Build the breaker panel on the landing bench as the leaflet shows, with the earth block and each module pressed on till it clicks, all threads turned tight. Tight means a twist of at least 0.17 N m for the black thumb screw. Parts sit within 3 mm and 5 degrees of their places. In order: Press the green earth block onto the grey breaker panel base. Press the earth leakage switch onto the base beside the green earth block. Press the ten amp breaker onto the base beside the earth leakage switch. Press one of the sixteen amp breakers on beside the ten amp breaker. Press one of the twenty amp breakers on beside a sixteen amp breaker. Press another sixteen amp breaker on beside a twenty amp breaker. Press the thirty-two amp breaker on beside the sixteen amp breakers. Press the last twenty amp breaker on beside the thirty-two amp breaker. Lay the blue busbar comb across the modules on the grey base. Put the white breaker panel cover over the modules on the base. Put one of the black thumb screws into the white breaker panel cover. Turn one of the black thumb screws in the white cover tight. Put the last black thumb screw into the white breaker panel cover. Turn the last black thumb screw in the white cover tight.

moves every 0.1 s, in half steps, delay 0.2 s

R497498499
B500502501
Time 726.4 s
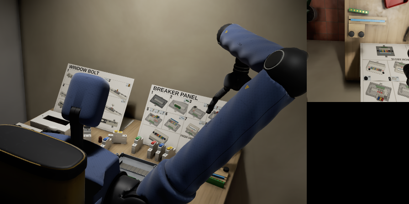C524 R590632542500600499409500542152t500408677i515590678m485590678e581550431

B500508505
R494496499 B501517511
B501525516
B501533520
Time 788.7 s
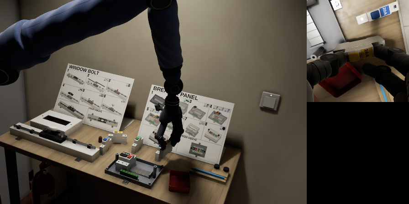C524 R528674545503600500572498569030t500472676i515532678m485518675e497510471

R409516470501490504500
R407522474501490504500
R424526481501492504500
R448528487501494504500
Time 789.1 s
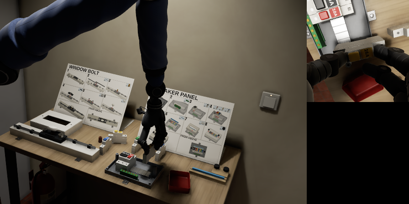C524 R509676535502600501566497575030t500472676i515532678m485518675e493505464

R474528494
R491524497
R498516501500500500500
R498508501
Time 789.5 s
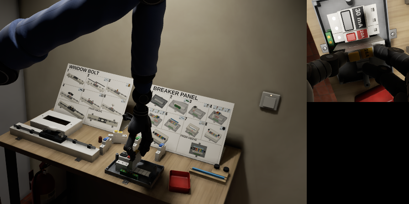C524 R498682532500600502563498578030t500472676i515532678m485518675e495508464

R497502499
hold
hold
R497496499
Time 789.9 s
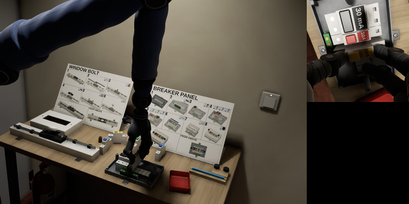C524 R498685532500600502563499578030t500472676i515532678m485518675e496510465

hold
hold
R498498501
Rt500511497i500483496m500500501
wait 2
R496498501
R494502502502500499500
R494504502
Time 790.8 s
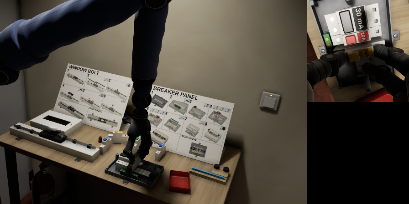C524 R498685532500600502563499578031t500472676i515532678m485518676e496510465

R493504500502500499500
R496504501502500499500
R497504499
R497504499
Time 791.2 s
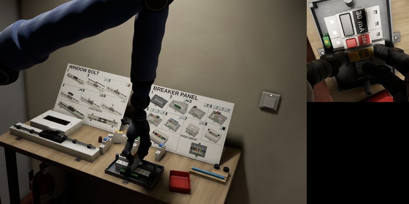C524 R496687533501600503563497578031t500472676i515532678m485518676e497511465

R497506499
R498506501
R498504501
R497496499
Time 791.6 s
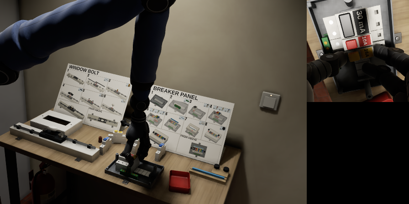C524 R497688533501600503563497578031t500472676i515532678m485518676e498512466

hold
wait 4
R498502501
R498508501
R498512501
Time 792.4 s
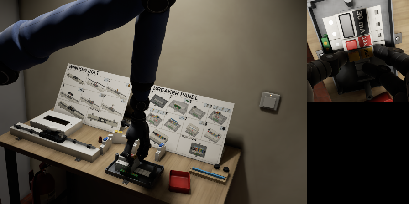C524 R496689533501600503563497578031t500472676i515532678m485518676e498513466

R497514502
R498516501t500513497i500485497
R498518501
hold
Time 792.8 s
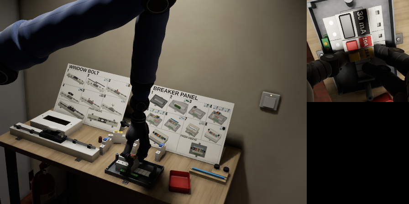C524 R496689532501600502563498578030t500473675i515533678m485518676e499513467

hold
R499510503
R499502503
R498498501
R498496501
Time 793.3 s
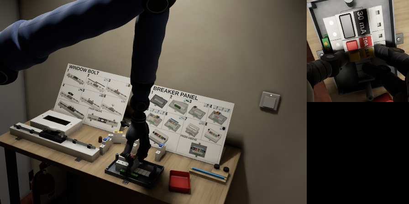C524 R496689532500600502563498578030t500473676i515533678m485518676e498513467

R498496501
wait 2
Rt500506498i500492498
Rt500499500i500499500
Rt500498500i500501500m500502500
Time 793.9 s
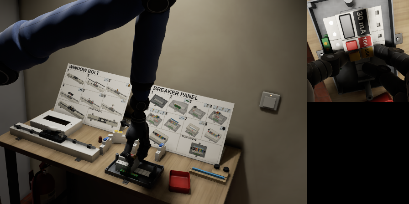C524 R496689533501600503563497578031t500472676i515533679m485518676e498513467

Rt500497500i500503500m500503500
Rt500497500i500504500m500505500
Rt500492500i500507499m500513501
Rt500489500m500515502
Rt500489500i500501499m500513502
Rt500492500
